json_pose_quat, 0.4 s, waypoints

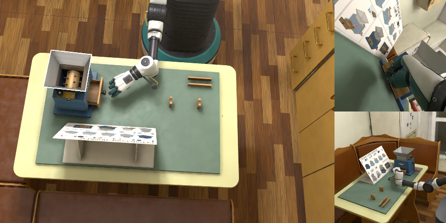R 750 -386 59, 19 -61 -77, 68 -48 55, 0, tips 15 41 123, 24 50 125, 6 50 125, -10 41 61, -22 41 55. Base. Camera 1472 -229 1817, -35 6 -94, -4 100 8
{"arm": {"position": [0.750, -0.386, 0.059], "rotation": [0.338, 0.860, 0.381, -0.038], "gripper": 0.000, "thumb": [0.015, 0.041, 0.123], "index": [0.024, 0.050, 0.125], "middle": [0.006, 0.050, 0.125], "ring": [-0.010, 0.041, 0.061], "little": [-0.022, 0.041, 0.055]}, "base": [0.000, 0.000, 0.000]}

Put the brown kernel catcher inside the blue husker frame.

{"arm": {"position": [0.749, -0.395, 0.060], "rotation": [0.340, 0.860, 0.379, -0.033], "thumb": [0.015, 0.044, 0.123], "index": [0.024, 0.048, 0.124], "middle": [0.006, 0.049, 0.125], "ring": [-0.010, 0.042, 0.061], "little": [-0.021, 0.041, 0.055]}}
